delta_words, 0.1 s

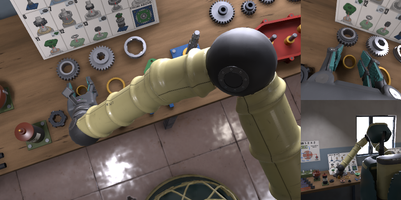R -232 1036 247, -23 71 67, 94 0 33, 54. Base. Camera 1822, 0 98 20, 100 0 0

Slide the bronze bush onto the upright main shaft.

R right 0 close 40
